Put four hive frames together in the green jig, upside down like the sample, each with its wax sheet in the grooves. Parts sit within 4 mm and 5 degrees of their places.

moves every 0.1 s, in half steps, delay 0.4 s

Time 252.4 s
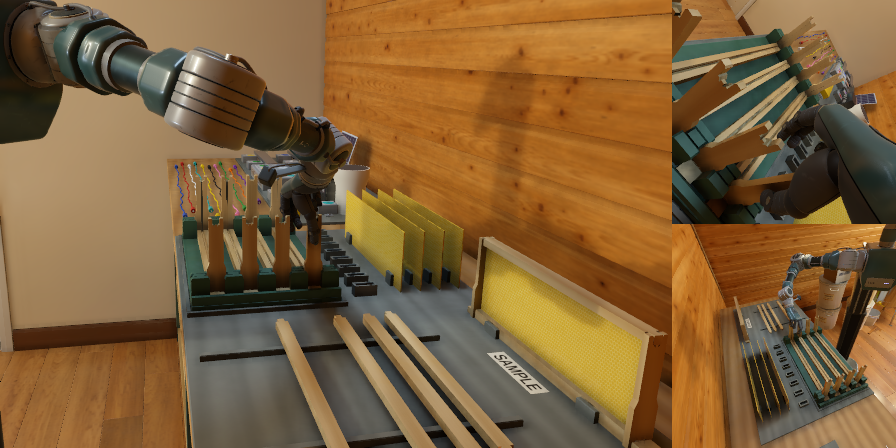C515 R486583541516596523448488585058t515510624i524583626m507584625r490540566l478539560e463516439

R499450489
R498446493
R498448499
R499460502
R499474502e498508499
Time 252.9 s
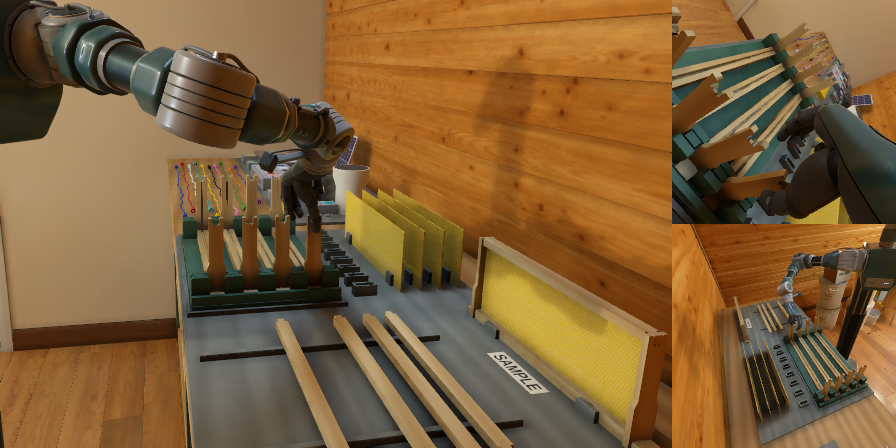C515 R486576538516596523448488585058t515510624i524583626m507584625r490540566l478539560e460516437

R497488501e499508502
hold
hold
hold
R497488501t500506500i500495500m500494500
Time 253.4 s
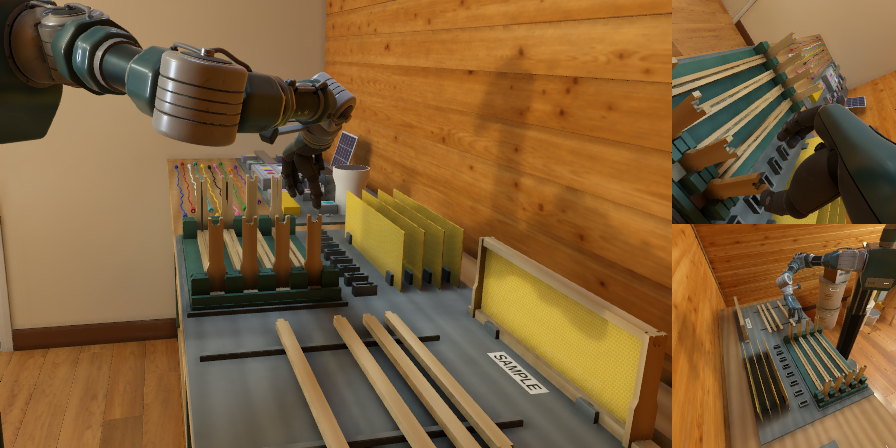C515 R486565538516596523448488585058t515510624i524583626m507584625r490540566l478539560e459515435

R499480504500502500500t500511500i500489500m500489500
R503482511499510502500t500512500i500488500m500488500
R508490520499516504500t500511500i500489500m500489500
R514502530501524504500t500503500m500495500
R519510538501532504500t500503500m500496500
R521512540500536506500t500502499i500497499
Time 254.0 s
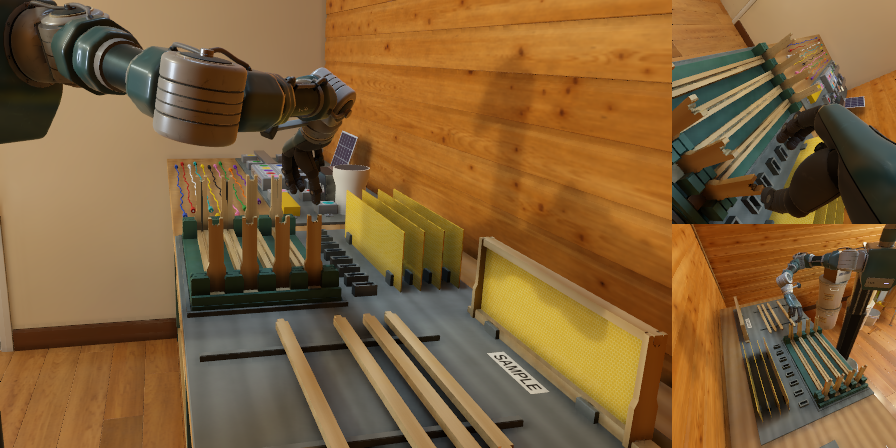C515 R486563538516596523448488585049t515514625i524579626m507579625r490540566l478539560e459515435

R522512543498538506500t501514497i499493498m499493498r500500498l501500498
R522512543498538506500t500502500i500499500m500499500r501500500l500500499
R521512545501538504500t500509498i499496499m500495498r500500498l500500498e528492532
R521512545501540504500t499495501i500504501m500503501r500500501l500499501
R522510543500540506500
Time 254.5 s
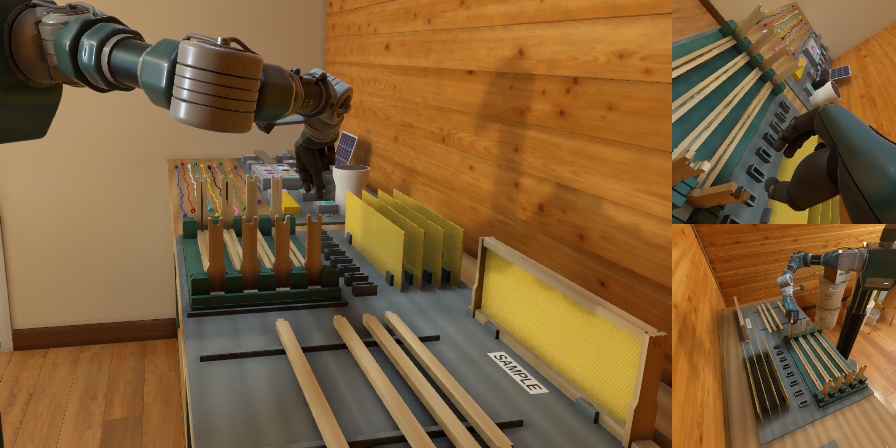C515 R491564546516597519471487595028t515524624i524567626m507568625r490540566l478539560e464512439

R520510542500540506500
R522510543503540505500
R522510543503540505500
R522508543500538506500
R522508543500538506500
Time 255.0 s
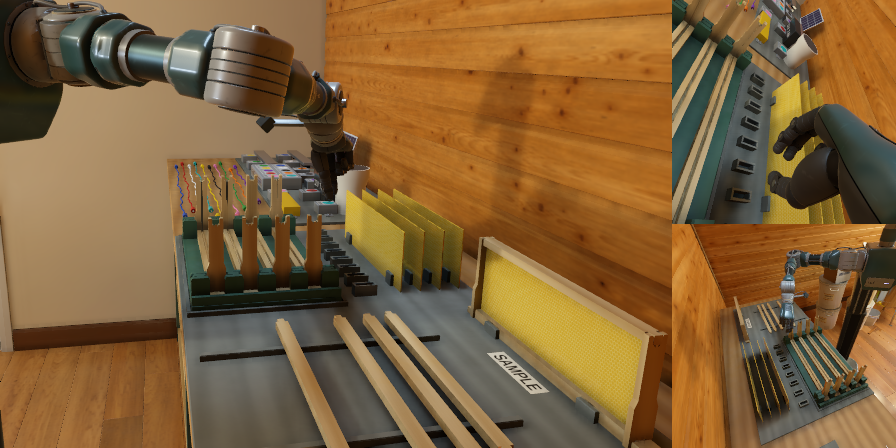C515 R498568557515598512506487599022t515529624i523566625m506566625r490540566l479539559e472508449

R522508543500540506500
R522508543500540506500
R520506542500538506500
R520506542500538506500
R520506542502538507500
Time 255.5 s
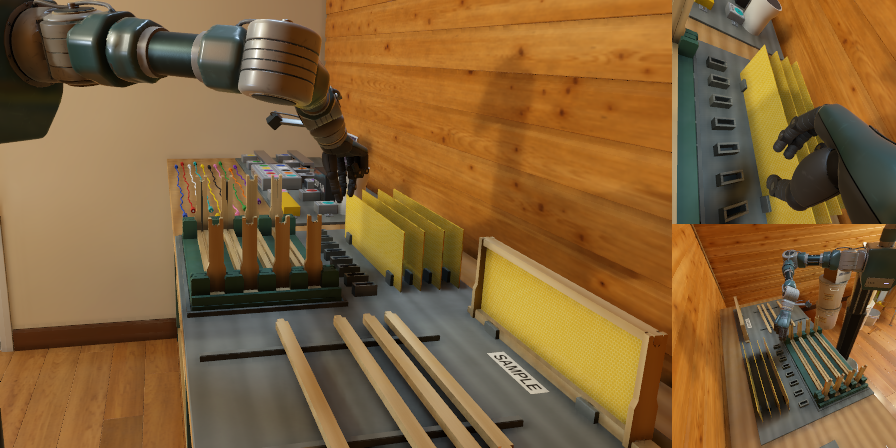C515 R504571568513599507540489591025t515527624i523567625m506567625r490540566l479539560e480505463

R522506543502538507500
R522506543501538504500
R520506542498538506500e506488580
R521506540500538506500e502486578
R521504540500538506500e499494575
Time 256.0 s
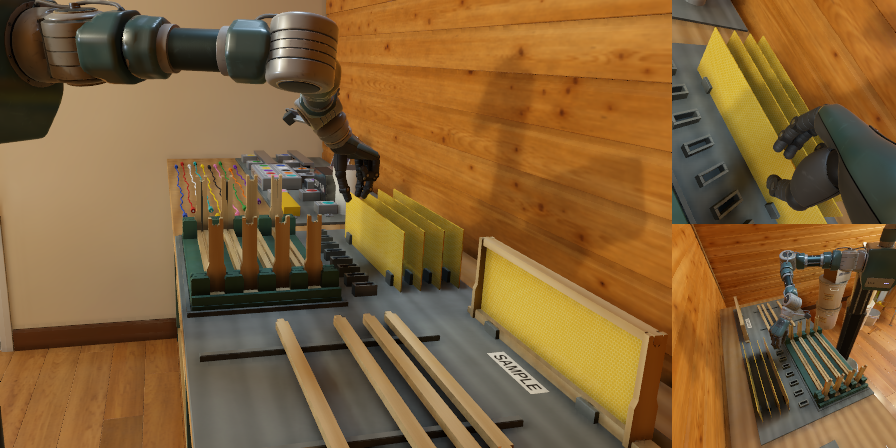C515 R511574580508600503570493571026t515527624i523567625m506567625r490540566l479539560e486502481

R520506536501536504500e496504570
R516508530499528504500e494504563
R510510522499520502500e494500546
R505514512499512502500e495506534
R501518504500506500500
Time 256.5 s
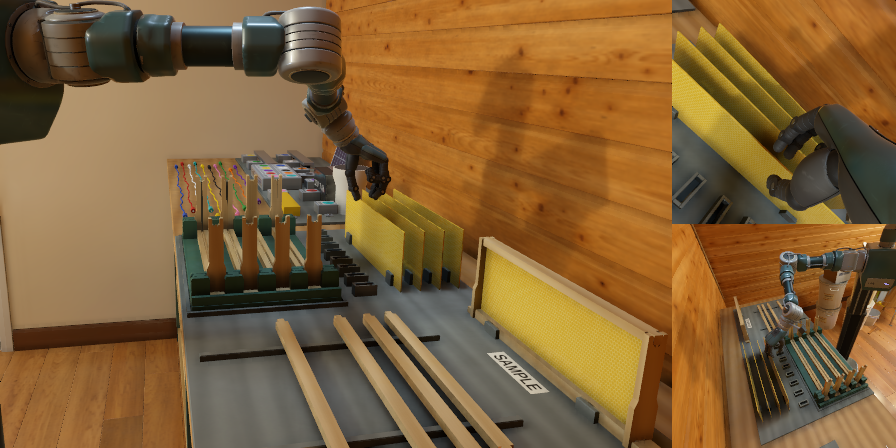C515 R517576591502600501591498542026t515527624i523567625m506567625r490540566l479539560e487499502

R498512499
R496504499
hold
hold
hold
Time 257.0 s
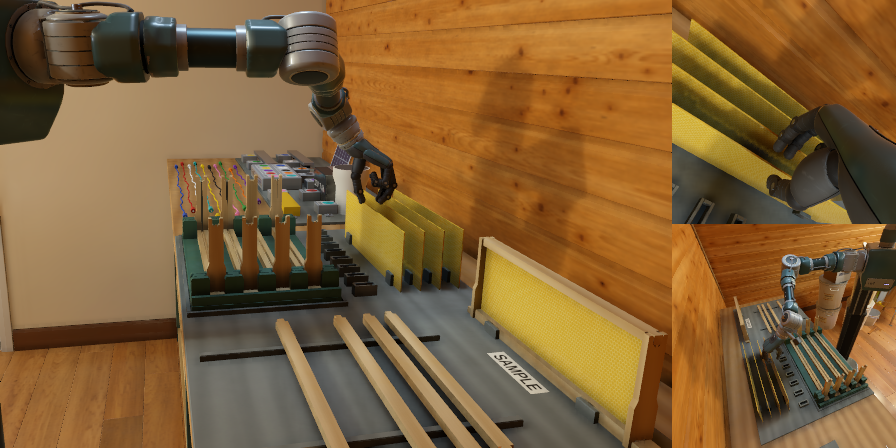C515 R521580597500600500597500526026t515527624i523567625m506567625r490540566l479539560e486500512

hold
hold
R497496497
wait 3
R498506499t500504500i500495500m500495500
R499514502
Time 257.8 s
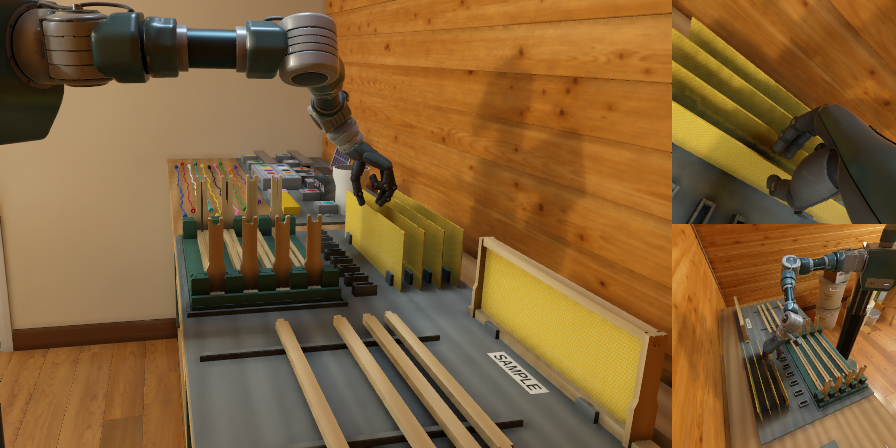C515 R521580597500600500597500526026t515527624i523567625m506567625r490540566l479539560e486501512

R499524502t500504500i500495500m500495500
R499530502t500503500i500495500m500495500
R498526499t500503500i500495500m500495500
R496518499t500503500i500494500m500495500
R496508499t500503500i500494500m500495500
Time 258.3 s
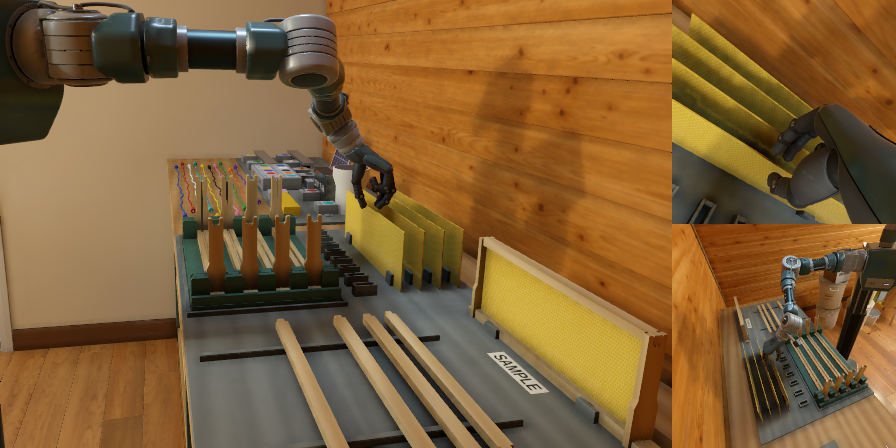C515 R521582597500600500597500526018t515530624i523563625m506563625r490540566l479539560e486501513

Rt500503500i500494500m500495500
Rt500504501i500494500m500495500
Rm500495500
Rt500505500m500497500
R497496497t500503499i500497499m500499499
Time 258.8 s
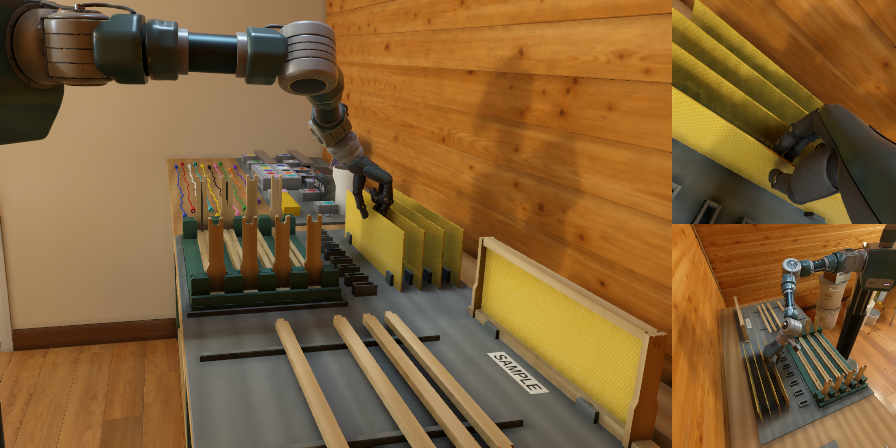C515 R521588597500600500597500526007t515534624i524555626m506556625r490540566l479539560e486504515

R497488497t501509497i499494498m500497498r500500499l500501498
R498474499t501514495i498492497m499494496r500500497l501500497
R496450499t502516494i497491496m499493496l501501497
R494426498t501516494m499493496r500500497l501501497e502474486
R490406497m500493497r500500497e502466480
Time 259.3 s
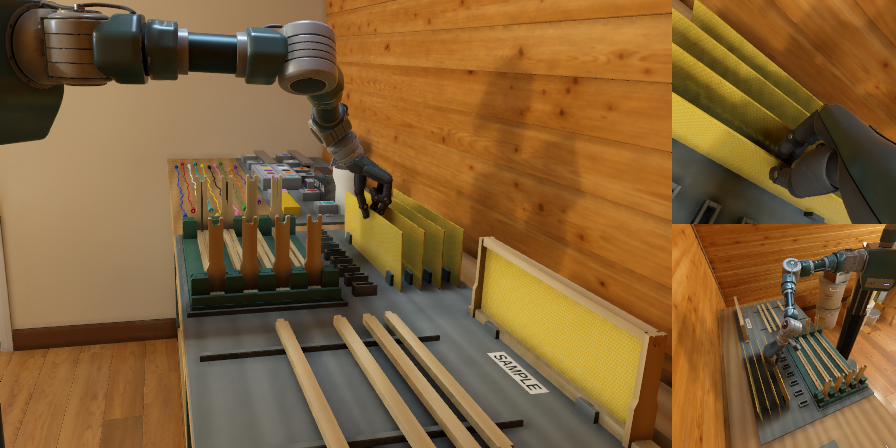C515 R521588597500600500597500526000t515536625i524551626m506552626r490540566l479539560e486504515

R483396495l500500498e502464475
R470396490t502515495i498491497r500500497l500500498
R456400488
R437414482r500501497l500501498
R419428478501500498500
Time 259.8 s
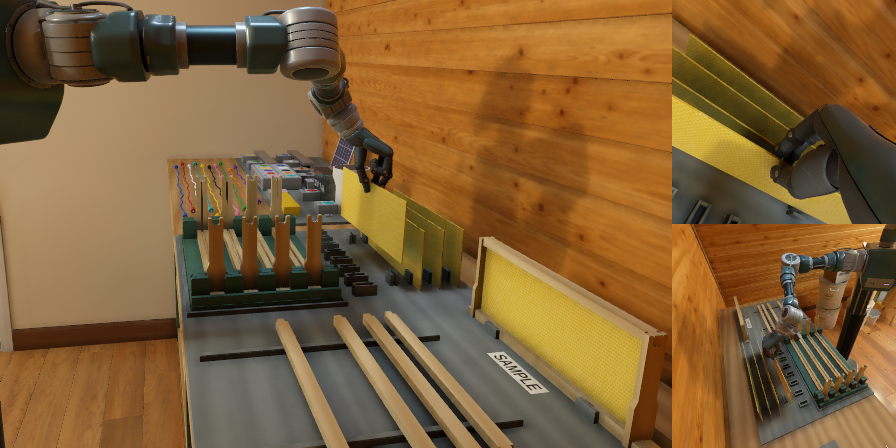C515 R520570597500600500597500526000t515538624i524550625m506551625r490540562l479540556e486498511

R407444474
R402454473t502516494i497493497r500501498l500501498e498482487
R397464473501500498500
R393472472
R393480472498500499500t503517494i498495498r499501499
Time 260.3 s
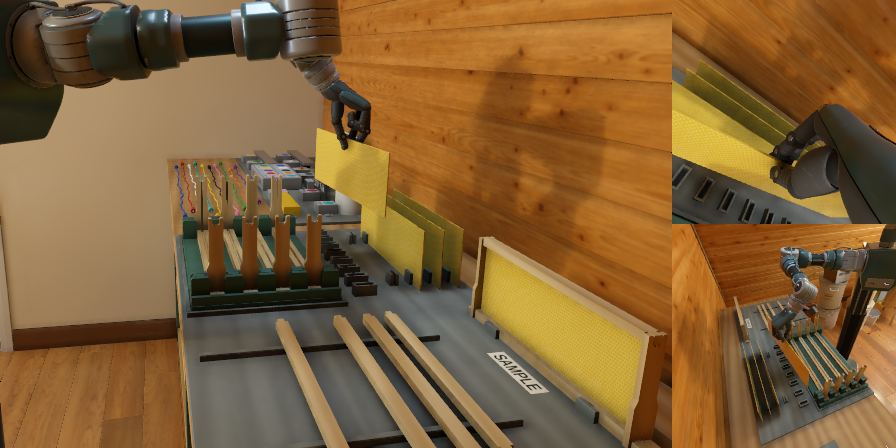C515 R505547593501600501597499526000t515537625i525549625m507551625r490541558l478541553e487492503

R393484472498500499500
R391488473e496482526
R389492473500500500500e493478534
R387496472501500498500e489476547
R389500473e487474555
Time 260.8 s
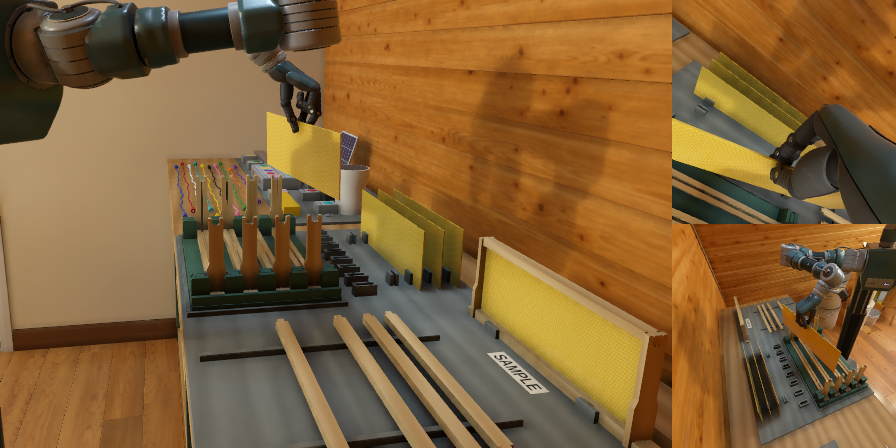C515 R479539586503600501596497526000t514537625i523548625m507551625r490542556l478542551e486488502

R391500473500498500500e477456560
R397504475e463434564
R414512479e460436559
R438522484500500500500e466456548
R465528491e479484533
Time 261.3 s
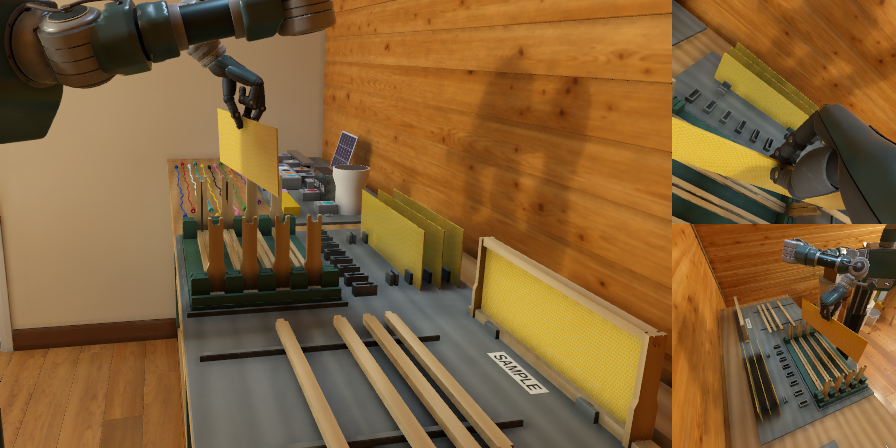C515 R448538578505600502596495527000t514537625i523548625m507551625r490542556l478542551e482479516

R485526495
R494514498
R496504499t504517494i499496499m499492496r500501500
hold
hold
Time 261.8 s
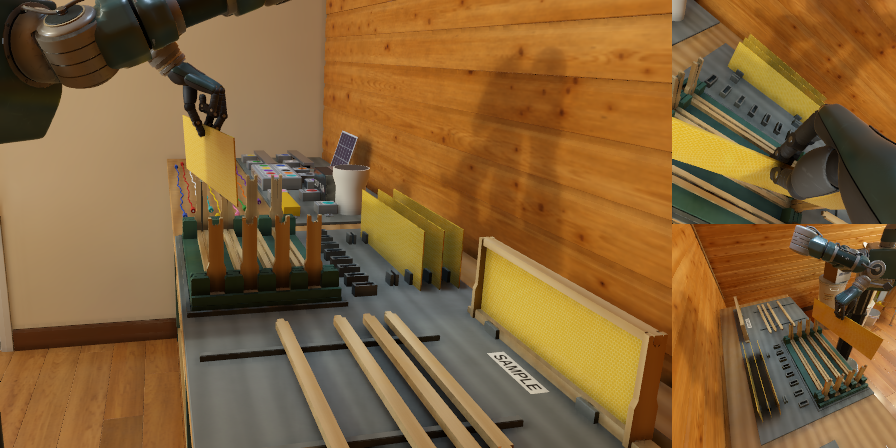C515 R435543574505600502596495527000t514537625i523548625m507551625r490542556l478542551e475469527

hold
R497500497501502498500i498492497
R497502497501504498500
R497506497503504499500
R497510497503504499500
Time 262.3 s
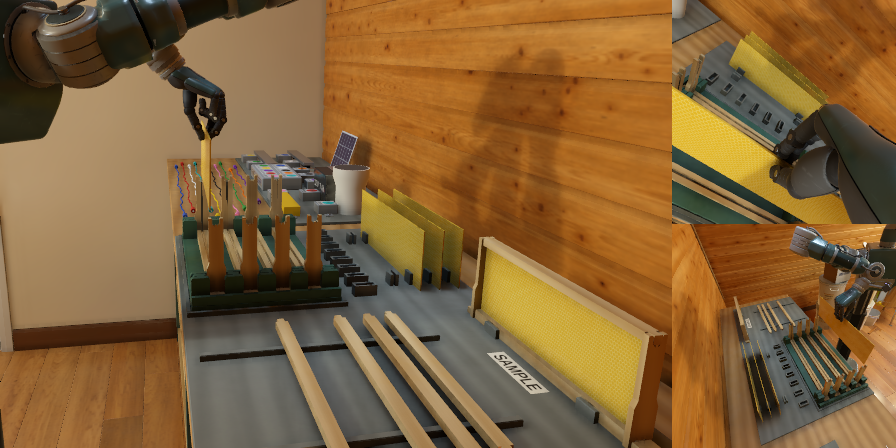C515 R435544574505600502596495527000t516538624i524551626m507550625r490543556l478542551e475470529

R499514497
R498516499
hold
R496502499
hold
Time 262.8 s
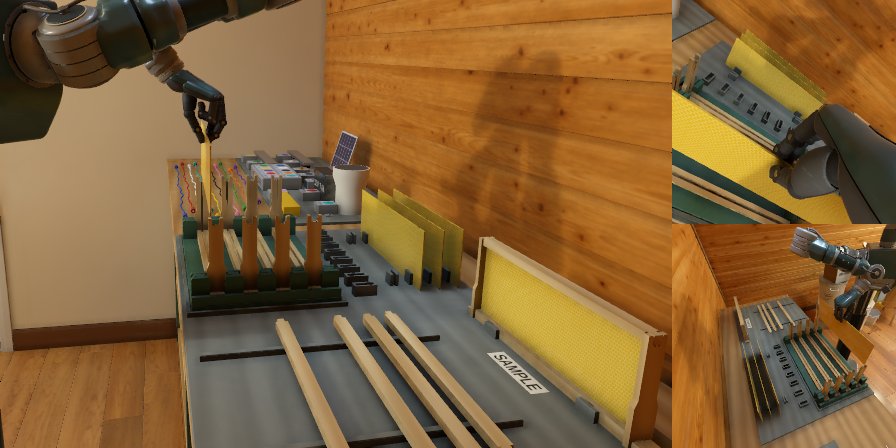C515 R435546574506600503597494524000t516538624i525550626m507550625r490543556l478542551e475471530

hold
R496494499
R496492499501498498500
R496494499503496499500
R496496499503494499500
R498500499503496499500
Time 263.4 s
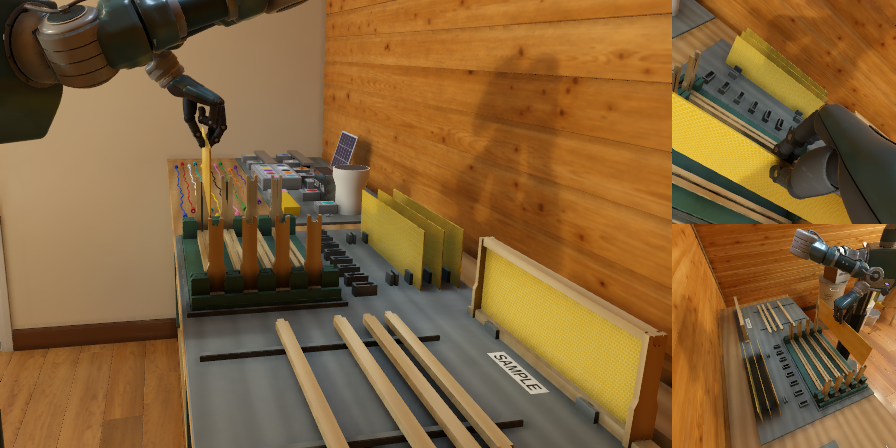C515 R435547574506600503597494524000t516538624i525550626m507550625r490543556l478542551e475472531

hold
R496502499502500501500
hold
hold
hold
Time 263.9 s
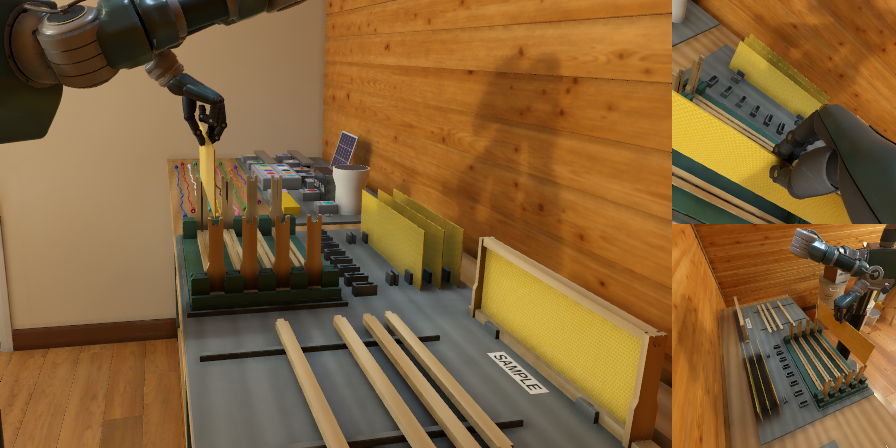C515 R435547574507600505596492527000t516538624i525550626m507550625r490543556l478542551e475472530

R496504499498500499500
R496508499
R496514499499500497500
R499516497499500497500
R499514497
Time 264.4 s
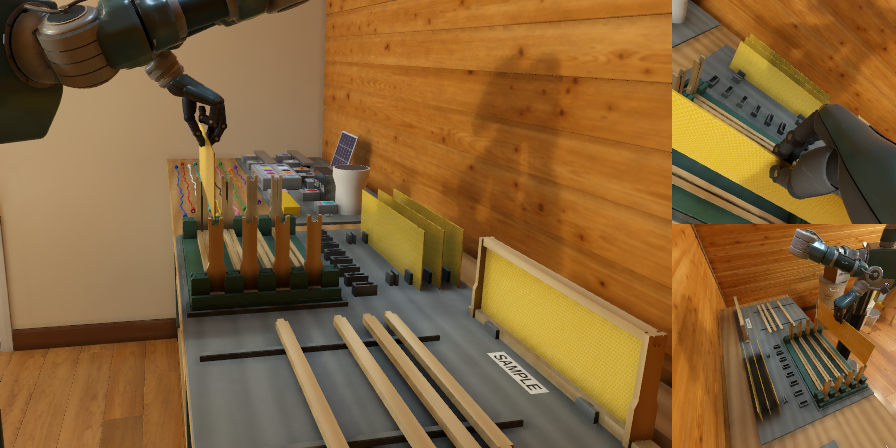C515 R435547574506600505596493527000t516538624i525550626m507550625r490543556l478542551e475472530

R497510497
R496506499
hold
hold
hold
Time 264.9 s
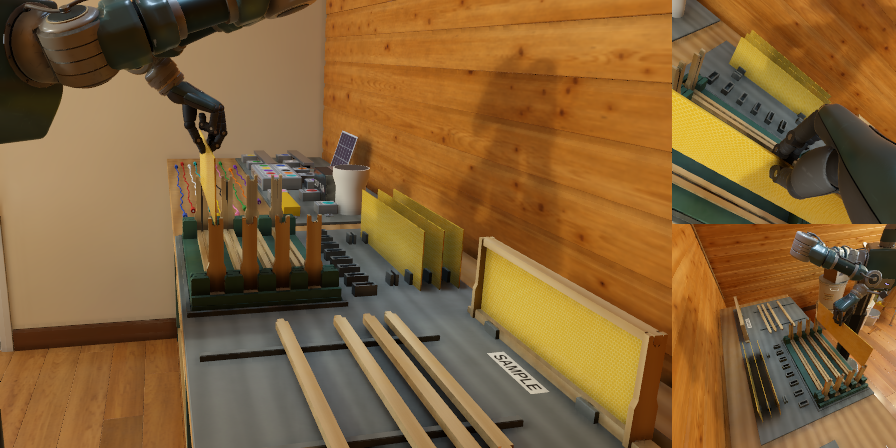C515 R435551574507600504596492527000t516538624i525550626m507550625r490543556l478542551e475474532

R496506499t502514495i498493497m499493496
R496518499t502513496i498494498m499494497
R496538499t502512496m499495497e500516515
R498552499t502511496i498495498e498524520
R496560499
R496560499t502511497
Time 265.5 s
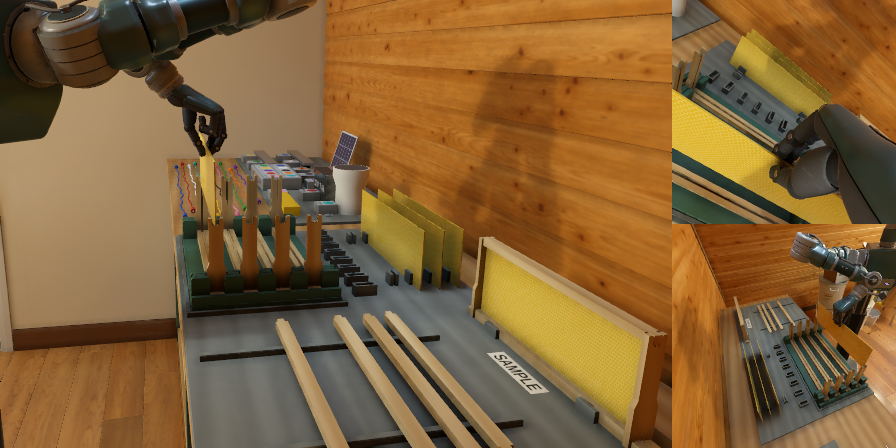C515 R435552574507600504596492527000t516538624i525550626m507550625r490543556l478542551e475475533

R497550497t502511497i499497499m499496498
R497538495t501511497
R498528493m499497499
R499520496
R499516496
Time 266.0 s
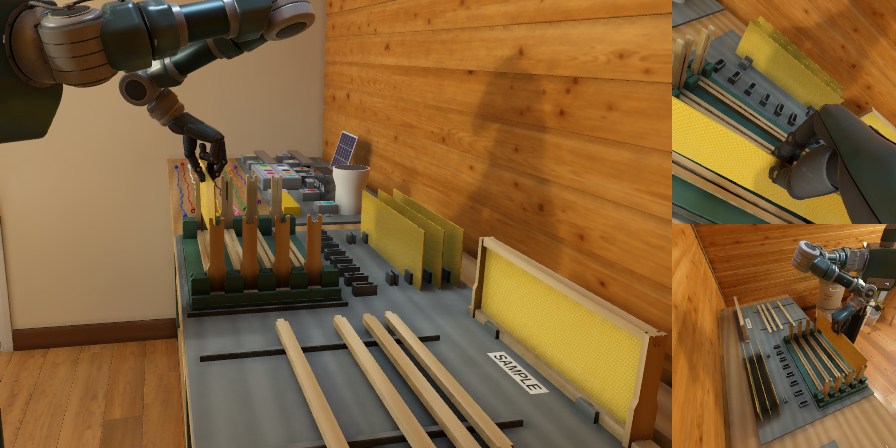C515 R435567574507600504596492527000t516537625i524550625m506550625r490543556l478542551e474482539

R497512497t500510497
R496506499
hold
hold
R496508499e499500502
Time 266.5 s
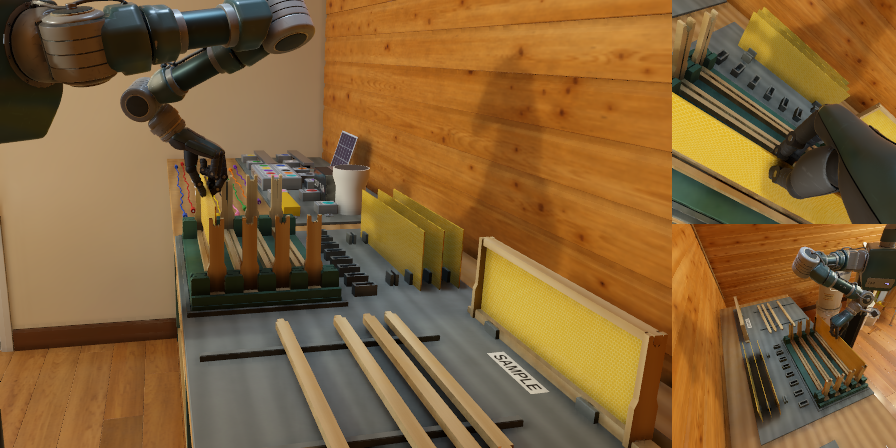C515 R435573573507600504596492527000t516537625i524550626m506551625r490543556l478542551e474487542

R496516499e496506507
R498524499
R498528499e506528500
R497524497e505536497
R497518497e506530496
Re506516494
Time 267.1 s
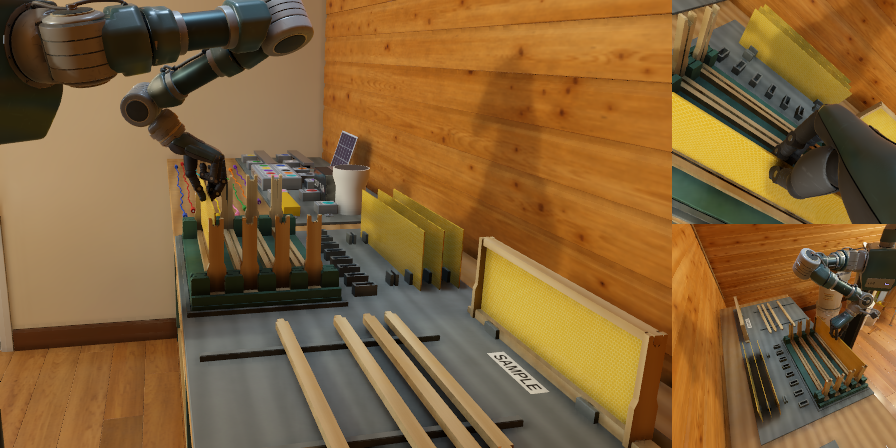C515 R435575573507600504596492527000t516537625i524550626m506551625r490543556l478542551e473489543

hold
hold
R497502501
Rt500508497i499498499m500497498
Rt500503500i500499500m500499500
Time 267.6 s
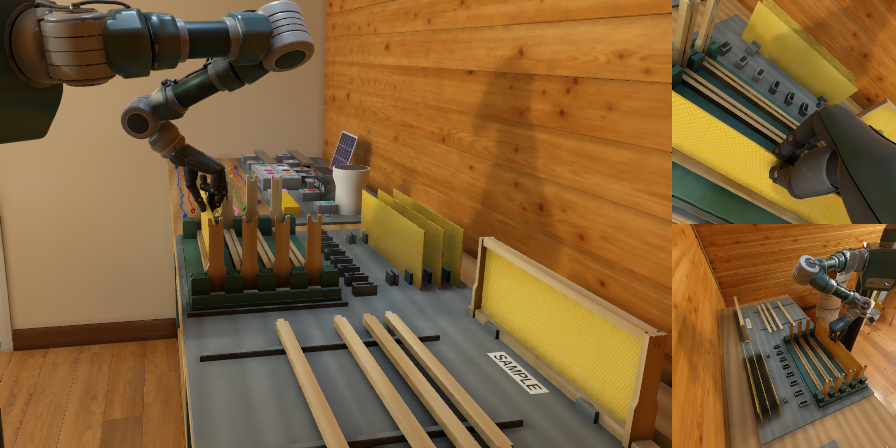C515 R435581573507600504596492527000t516537625i524550626m506550625r490543556l478542551e474495543

R496500499t500499500i500501500m500501500
Rt500499500i500502501m500502500
Rt500499500i500503501m500503500
Rt500498500i500504501m500503500
Rt500495499i500508500m500507500r500499501l500499501
Rt500490499i499510499m500512500r500500503l500500503
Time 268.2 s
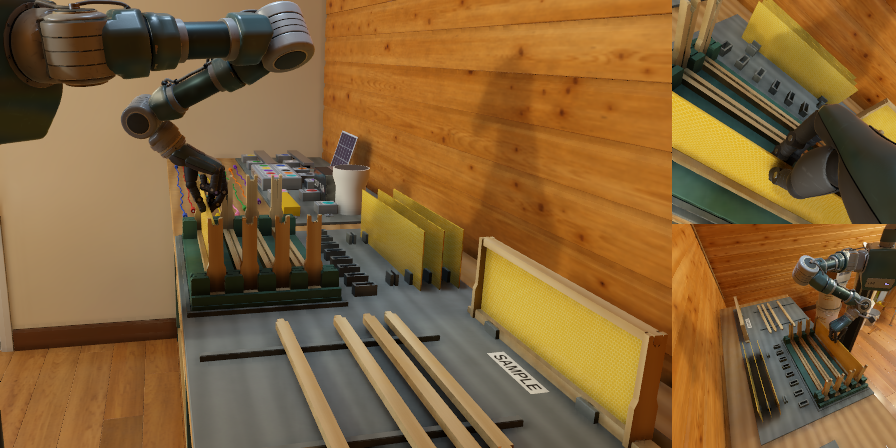C515 R435581573507600504596492527000t515535625i524550626m506551625r490543556l478542551e474495543

R498496499i500513499m500513500r500499504l500499503
R498488499t500495500i500512499r500499503l501498506
R498476499t500499500r500497504
R500460500t500501500i500503500m501501500r500498504l500500503
R508452501l500500502
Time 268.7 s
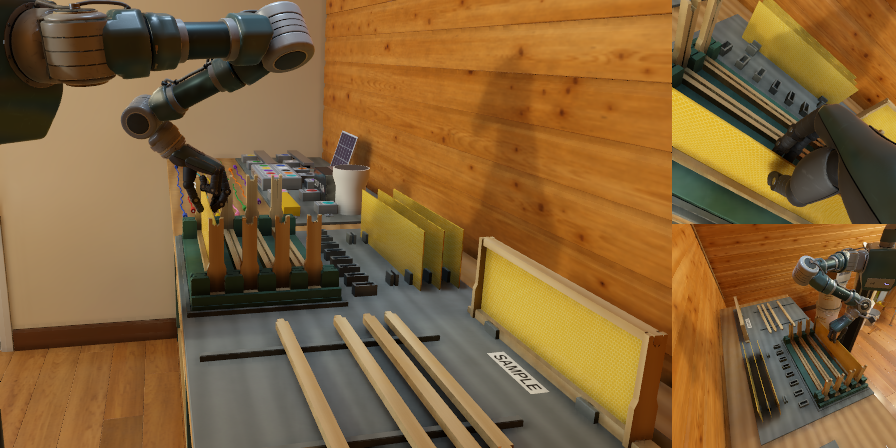C515 R435581573507600504596492527016t515528624i523558625m506561625r490542558l478541553e474495543

R527464507r500500502
R553484513497502501500r500500502
R577498521l501500501
R595506524499500502500e537512411
R603506527499500502500r500501501e537532405
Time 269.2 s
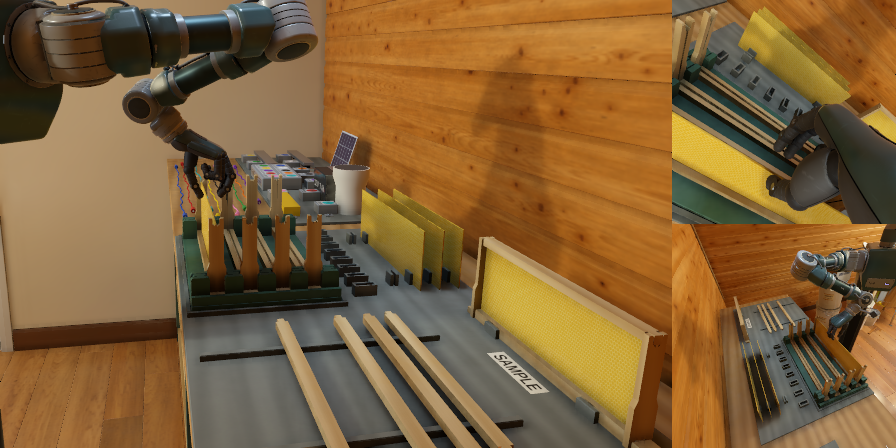C515 R436572574507600504596492527026t515526624i523567625m507567625r490540564l478540558e476491540

R607506528499500502500e527534416
R607506528499500502500e517518434
R606506530
R604506529500500500500
R604506529499500502500
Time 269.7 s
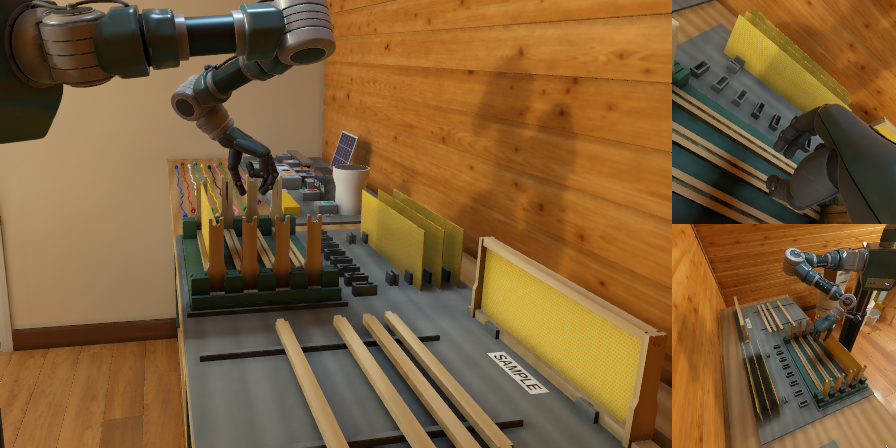C515 R460573580505600502596495526026t515526624i523567625m507567625r490540566l479539559e484492520

R605504527e503520484
R605504527499502502500e502518494
R605504527e499510508
R603502531501500503500e498506520
R602502530e496504524
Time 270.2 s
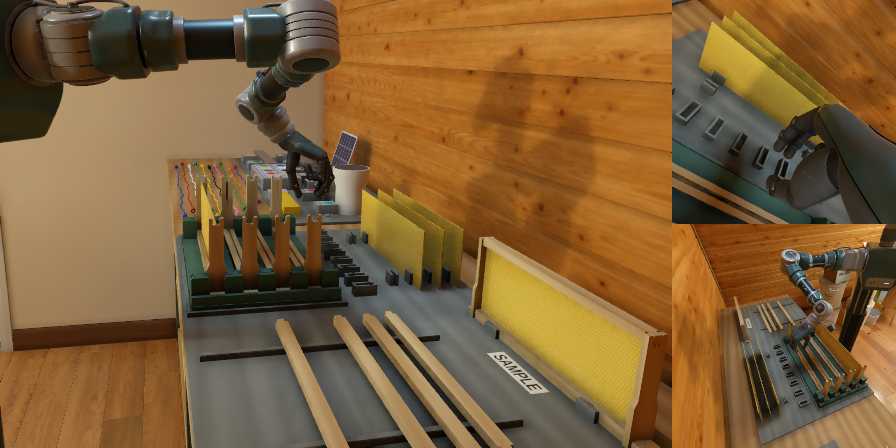C515 R489575588503600501596497527026t515526624i523567625m507567625r490540566l479539559e487495508

R598502527500500500500e495506536
R583506522500500500500
R561510520
R534514511500500500500
R511518504
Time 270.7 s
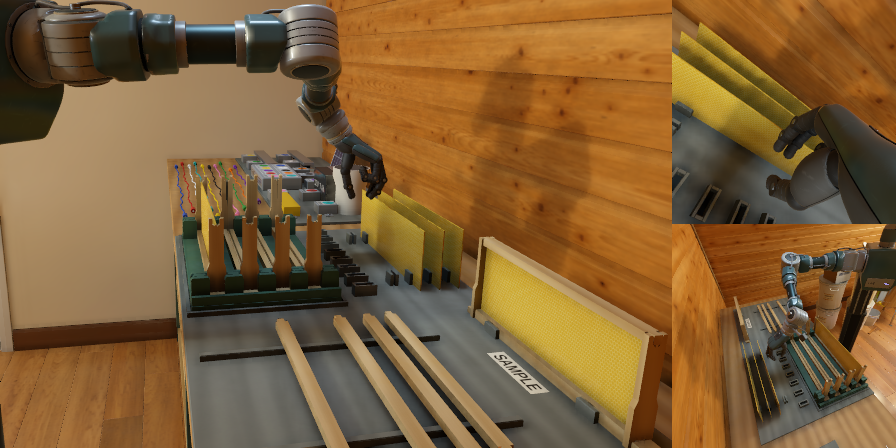C515 R518576596500600500597500526026t515526624i523567625m507567625r490540566l479539559e487498510

R500512500
hold
hold
R498504499t500502500i500498500m500498500
R502512501t500504500i500496500m500495500
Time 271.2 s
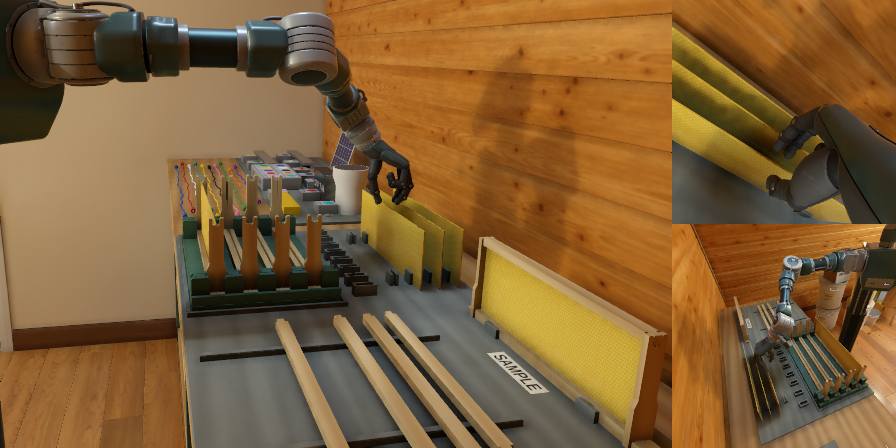C515 R530580599500600500597500526026t515526624i523567625m507567625r490540566l479539559e485500517

R504524501t500504500i500496500
R501530503t500504500i500495500m500495500
R500526500t500504500i500495500m500495500
R498518499i500495500m500495500
Rt500504500i500495500m500495500
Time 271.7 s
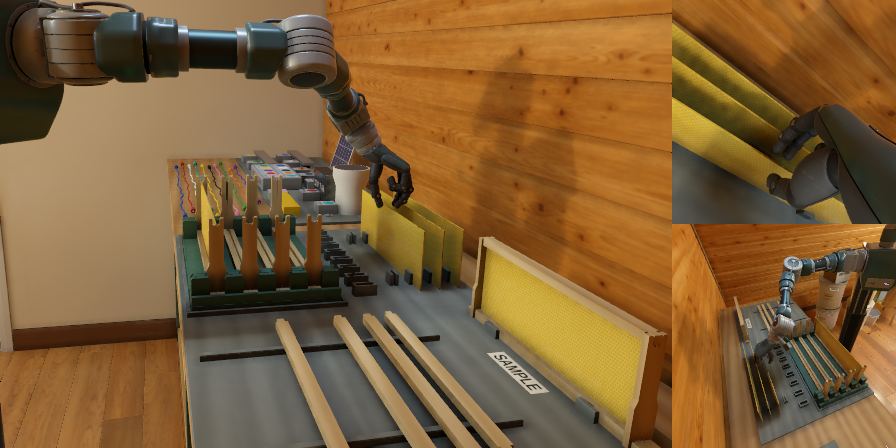C515 R531582600500600500597500526021t515529624i523565625m507564625r490540566l479539559e485501518

Rt500504500i500495500m500495500
Rt500504500i500495500m500495500
Rt500504500i500495500m500495500
Rt500504500i500495500m500496500
Rt500504500
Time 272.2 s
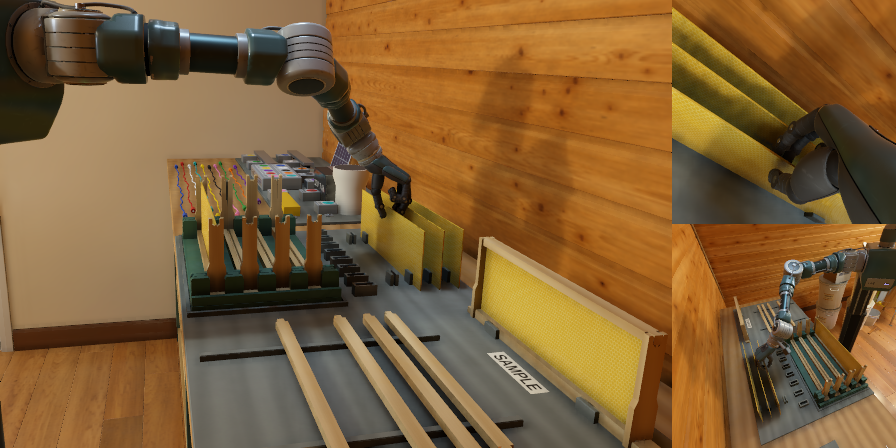C515 R532588600500600500597500526008t515534624i523558625m507557625r490540566l479539559e485504520

R496488499t500505499i500498499m499498499
R496474499t501510496i499496498m499495497r500500497l500500498
R494448498t501515494i498494497m499493496
R493424496r500500497l501500497e503466484
R483406493t501515495i498492497m499492496r500500497
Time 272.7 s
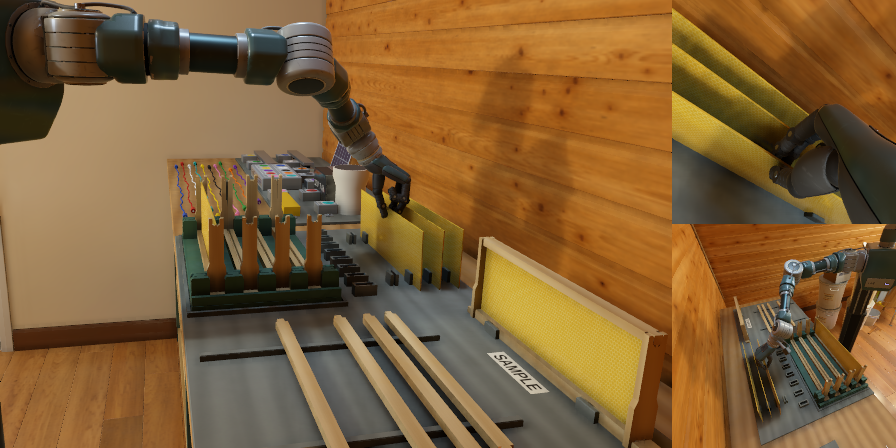C515 R531588600500600500597500526000t515537625i524552626m507552626r490540566l479539559e485504520

R471396491l501501498
R452400487500500500500t502514495r500500497l500500498
R437408482501500498500
R421424477r500501497l500500498e502474467
R411438476501500498500e500474466
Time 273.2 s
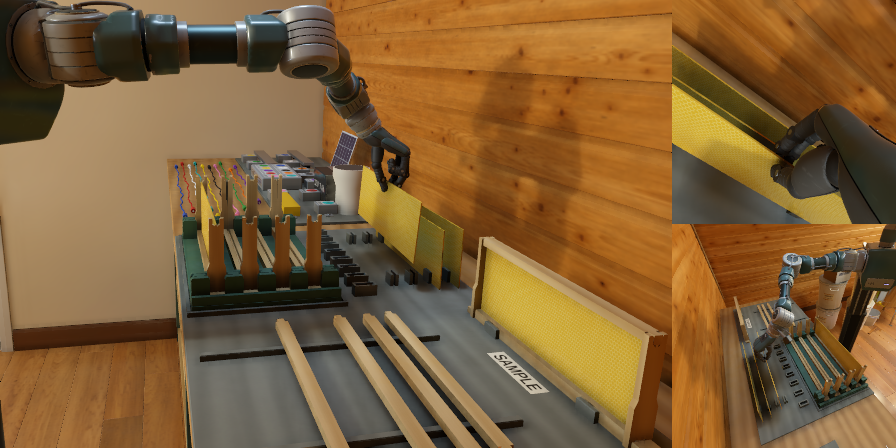C515 R529570599500600500597500526000t515539624i523552625m506552625r490540562l479540556e486498515

R401450475
R395460473501500498500r500501498l500501498
R393466472
R393470472499500497500
R392472472t501514495r499501499l500501499
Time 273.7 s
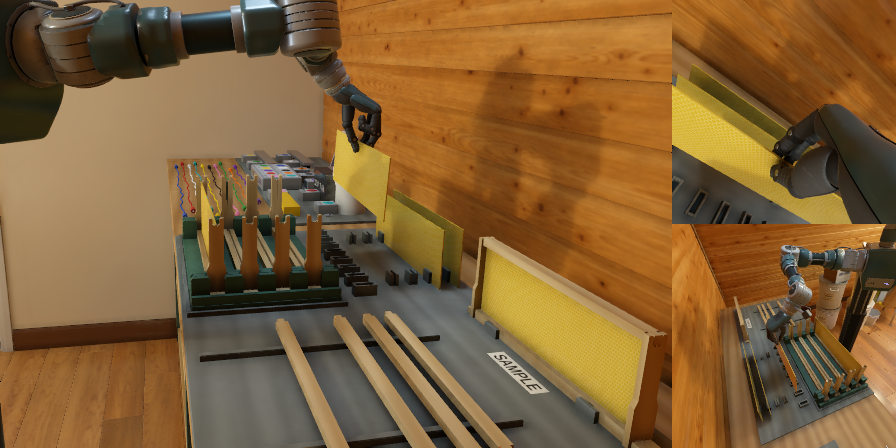C515 R511549594502600501597498526000t515539624i524552625m506552625r490541558l479540554e486490505

R390478471500500500500e498486508
R390486471501500498500e494478519
R389492473
R389502473
R395508475500498500500
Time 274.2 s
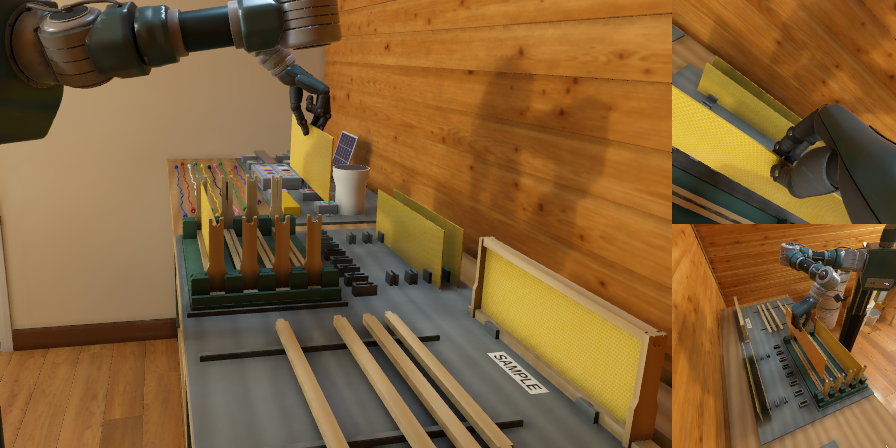C515 R483541587504600502596495526000t515539624i524552625m506552625r490542556l478541552e486488502

R412512478
R434516483500500500500
R459518489
R478518495
R490512497e499500504
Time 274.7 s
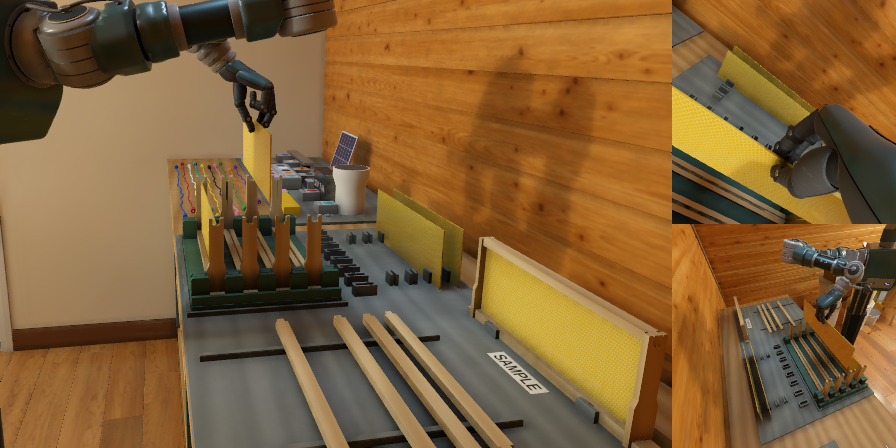C515 R456540580506600503596493527000t515539624i524552625m506552625r489542556l478542551e484483510

Re498496499
hold
hold
R496502501499500497500
R495504503497498497500
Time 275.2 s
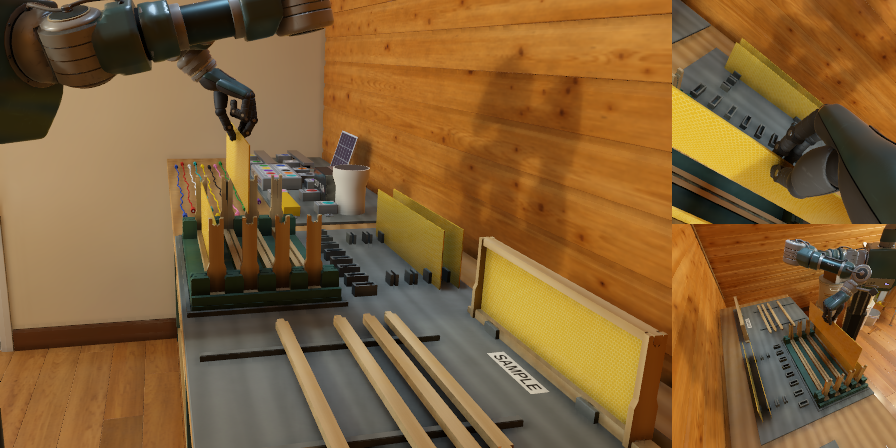C515 R449544578506600503596493526000t515539624i524552625m506552625r489542556l478542551e483482517

R495512503
R496520499
R497522497501500498500
R497520497
R496518499
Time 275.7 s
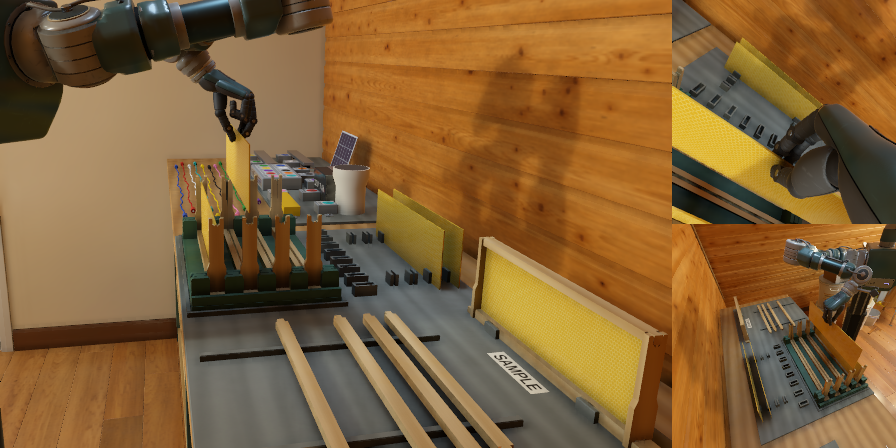C515 R449545578507600501596493527000t515539624i524552625m506552625r489542556l478542551e482482519

R496514499
R496508499
hold
hold
hold
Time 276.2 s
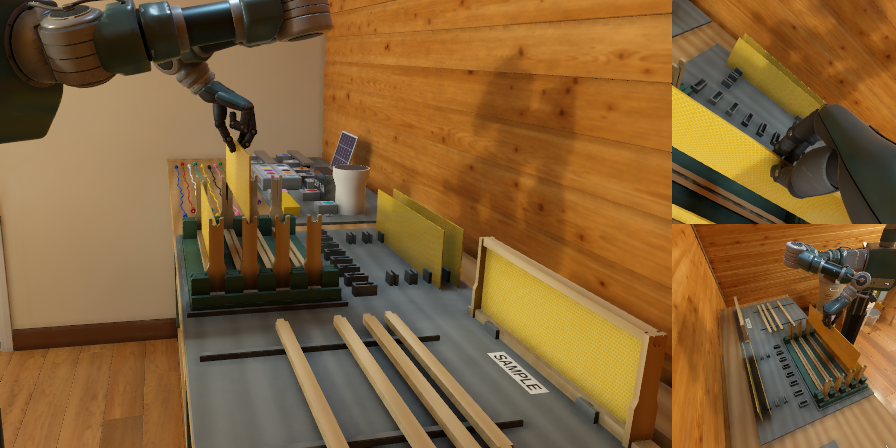C515 R449550578508600501596492527000t515539624i524552625m506552625r489542556l478542551e482484520

R496506499t501512496i498493497m500493497r500501499
R496518499t501511496m500494497
R498536499t500510497i498494498
R498552499t500509497i499495498m500495497e501520509
R496560499e500524515
R496560499m500496498e500528515
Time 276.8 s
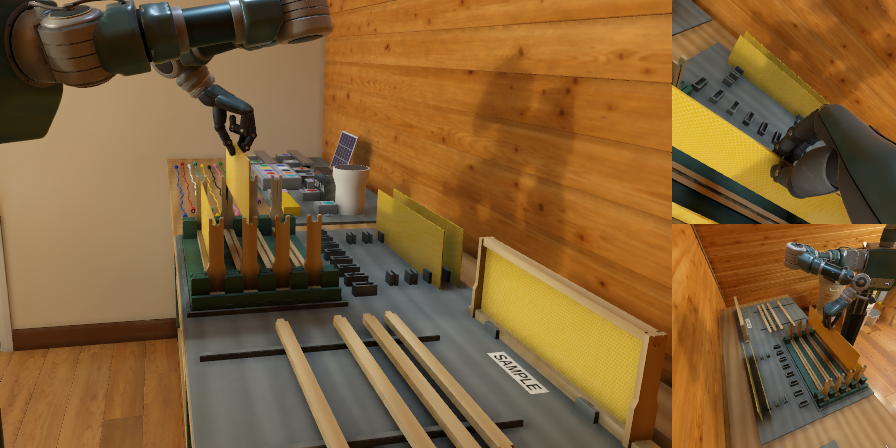C515 R449552578508600501596492527000t515539624i523552625m506552625r490543556l478542551e483485521

R496550499t500509497e501524511
R496538499
R496526499t501508497
R497518497
R498514499
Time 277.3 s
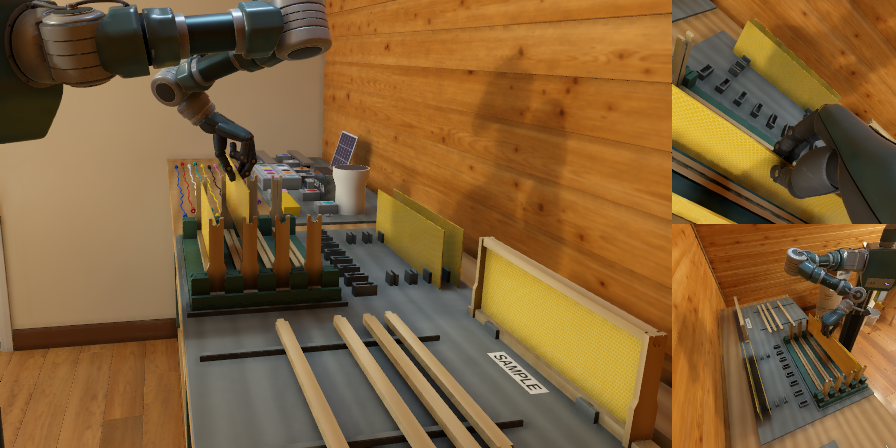C515 R449567578508600501596492527000t515538624i524552625m507552625r490543556l478542551e482491525

R498512499i499496498
Rr500500501
R496500499
hold
hold
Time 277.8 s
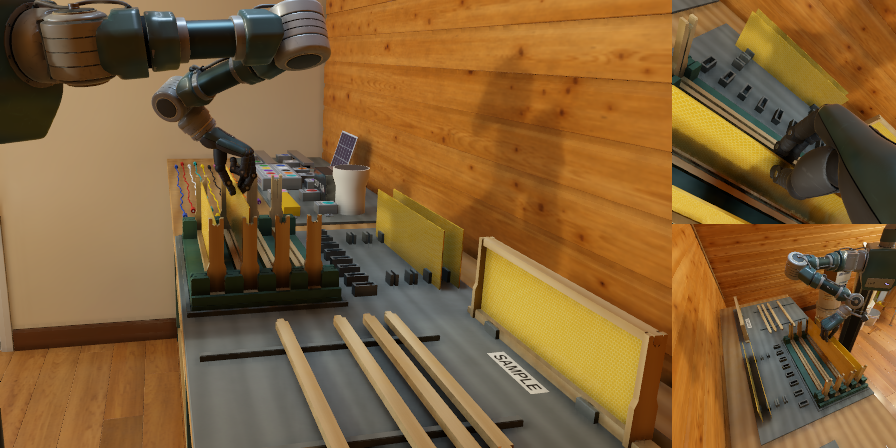C515 R449573578508600501596492527000t515538624i524552625m507552625r490543556l478542551e482495527

R498508499
R498518499
R496526499
R496528499
R496522499
R496516499
